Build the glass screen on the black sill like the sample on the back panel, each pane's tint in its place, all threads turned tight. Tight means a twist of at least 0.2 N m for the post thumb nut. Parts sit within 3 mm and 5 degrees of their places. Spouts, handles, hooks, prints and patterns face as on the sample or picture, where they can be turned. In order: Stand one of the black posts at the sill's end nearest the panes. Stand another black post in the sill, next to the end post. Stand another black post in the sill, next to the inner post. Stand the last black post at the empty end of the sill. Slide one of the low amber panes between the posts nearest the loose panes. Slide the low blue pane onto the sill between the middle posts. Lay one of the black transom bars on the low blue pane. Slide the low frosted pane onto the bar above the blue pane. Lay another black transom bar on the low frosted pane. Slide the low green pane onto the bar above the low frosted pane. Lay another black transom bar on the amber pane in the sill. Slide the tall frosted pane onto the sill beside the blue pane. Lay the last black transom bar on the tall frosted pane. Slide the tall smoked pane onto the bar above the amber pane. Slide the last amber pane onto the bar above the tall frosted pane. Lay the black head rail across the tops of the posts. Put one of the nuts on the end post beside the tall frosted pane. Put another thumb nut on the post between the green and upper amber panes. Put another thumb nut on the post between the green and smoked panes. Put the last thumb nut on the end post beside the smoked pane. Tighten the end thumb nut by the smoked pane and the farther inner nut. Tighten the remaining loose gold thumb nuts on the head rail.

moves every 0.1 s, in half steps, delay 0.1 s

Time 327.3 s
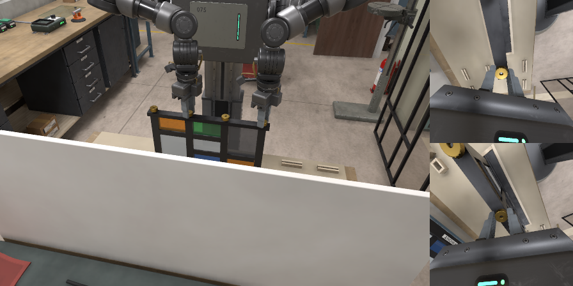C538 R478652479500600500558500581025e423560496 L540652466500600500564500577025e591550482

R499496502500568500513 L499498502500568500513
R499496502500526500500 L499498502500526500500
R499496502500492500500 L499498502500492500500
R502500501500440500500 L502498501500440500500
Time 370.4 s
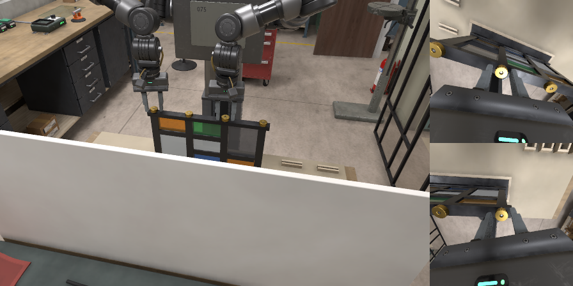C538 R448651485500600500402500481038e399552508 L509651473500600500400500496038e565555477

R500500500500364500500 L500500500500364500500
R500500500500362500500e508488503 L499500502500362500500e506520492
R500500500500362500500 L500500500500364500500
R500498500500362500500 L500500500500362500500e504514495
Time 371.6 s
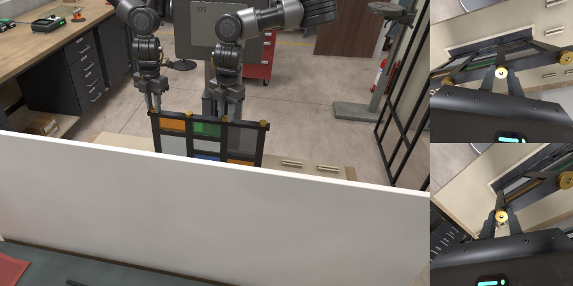C538 R448652485500600500588500452025e403546510 L509651473500600500580500440025e567562475

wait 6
L500502500
hold
hold
R500496500500550500500 L500502500500550500500
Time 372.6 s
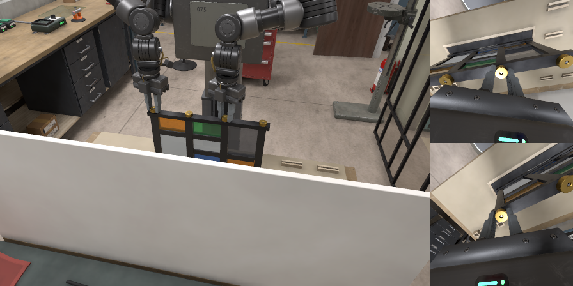C538 R448652485500600500589500455025e403546510 L509651473500600500582500442025e567562475

R500496500500600500500e497502500 L500502500500600500500e496484505
R500496500500634500500 L500502500500634500500
R500496500500636500500 L500502500500638500500
R500496500500636500500e493508499 L500502500500638500500e493480509
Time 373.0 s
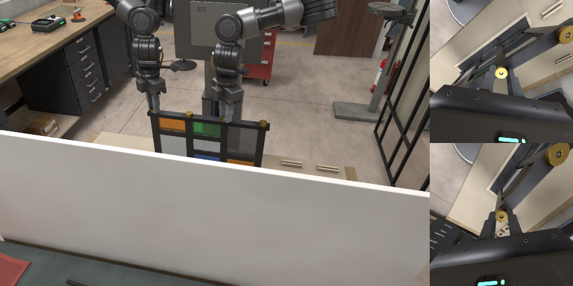C538 R448652485500600500555500417025e402547509 L509651473500600500543500410025e566560475

R500496500500638500500 L500502500500638500500
R499496502500636500500 L499502502500638500500
R499496502500638500500e491508498 L500502503500638500500e490478510
R499496502500638500500 L500502500500638500500
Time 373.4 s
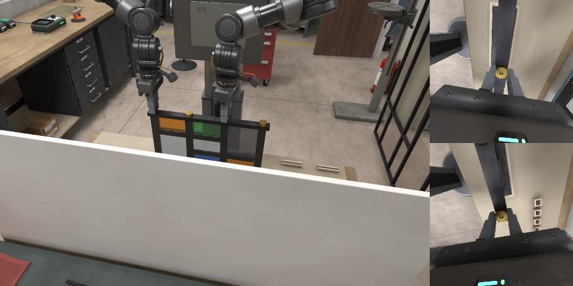C538 R448652485500600500470500404025e401549509 L509651473500600500457500410025e565556477

R500496503500638500500 L502502501500638500500
R500496503500638500500e496508499 L502502501500638500500
R502496501500638500500 L502500501500638500500e489478511
R502496501500636500500 L502500501500636500500
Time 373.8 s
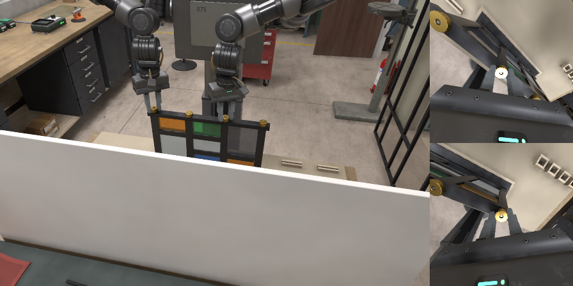C538 R448652485500600500407500464025e399552508 L509651473500600500402500479025e564553479

R502496501500636500500 L502500501500636500500
R502496501500638500500e494508501 L502500501500638500500e486478512
R502496501500636500500 L502500501500636500500
R502496501500638500500 L502500501499638502500
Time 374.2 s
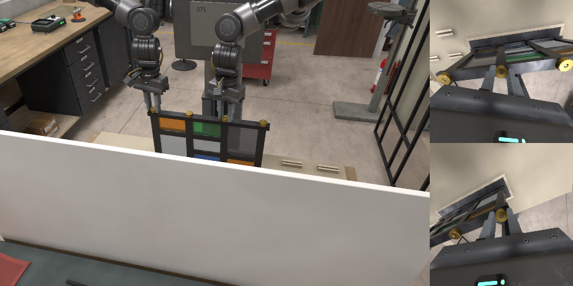C538 R448652485500600500414500550025e398554508 L509651473500600500422500562025e562549481

R502496501500638500500e496506499 L502500501499638502500e487480513
R502496501500638500500 L502500501500638500500
R502496501500638500500 L502500501500638500500e491488508
R502496501500636500500 L502500501500636500500e499498502
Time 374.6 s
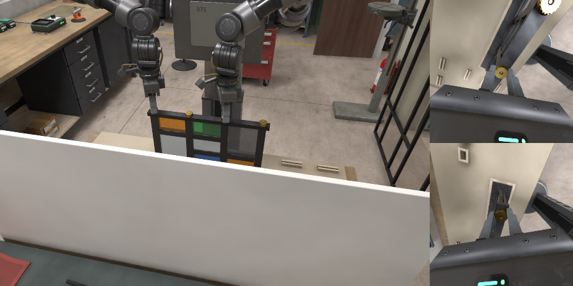C538 R447652485500600500486500599025e397555508 L509651473500600500501500600025e559544483

R503496500500638500500 L500500500500638500500
R503496500500638500500e496506499 L500500500500638500500e502504497
R503496500500632500500 L500500500500632500500
R502496501498604499500 L502500501500604500500
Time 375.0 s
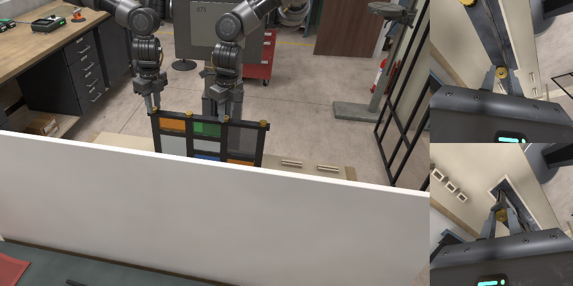C538 R448652485500600500568500573025e396558507 L509651473500600500579500562025e558544484

R502496501500568500513 L502500501500568500513
R500496500500526500500 L502500501500526500500
R500496500500490500500 L500500500500490500500
R500496500500440500500e503490502 L500500500500440500500
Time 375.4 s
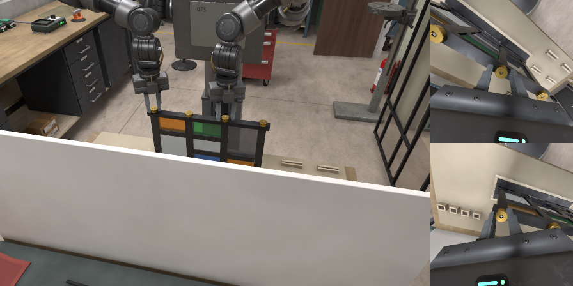C538 R448652485500600501595500530027e396559507 L509652473500600500599500516038e558543484

R502500501500398500500 L500500500500396500500
R502500501500370500500e506488502 L500500500500370500500
R500502500500364500500 L500500500500364500500
R500500500500362500500e505486504 L500500500500362500500
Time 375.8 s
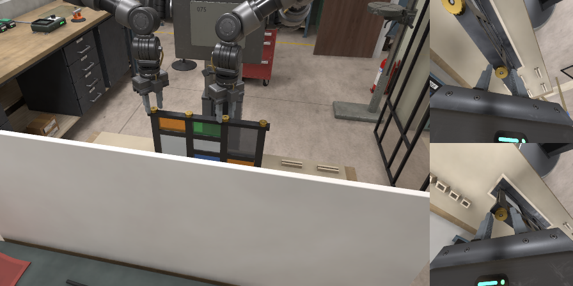C538 R448651485500600500565500576038e396557507 L509652473500600500575500566038e560546482

R500500500500362500500 L502500501500362500500
R499498502500362500500 L502500501500362500500e509516492
R502500501500362500500 L502498501498364499500
R502500501500362500500e505486504 L500500500498364499500
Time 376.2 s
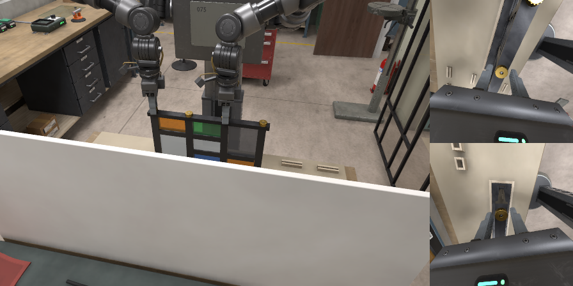C538 R448651485500600500481500598038e397555508 L509652473500600500495500600038e563550480

R500500500500364500500 L500500500500364500500
R499500502500364500500 L500500500500362500500
R500500500500364500500e505488504 L500500500500362500500e507520491
R500500500500362500500 L500500500500362500500
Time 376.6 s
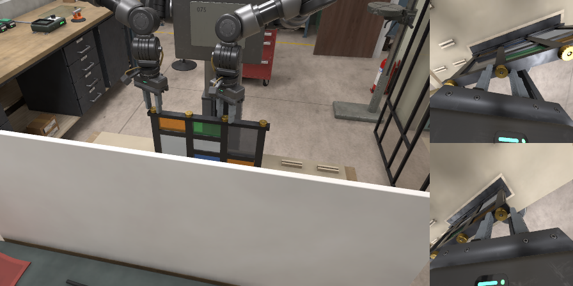C538 R448651485500600500412500547038e398553508 L509652473500600500419500559038e564554478

R500498500500362500500 L499500502500362500500
R502498501500364500500e506488502 L500500500500364500500e506518492
R500500500500362500500 L500500500500362500500
R500500500500362500500e508484503 L500500500500364500500
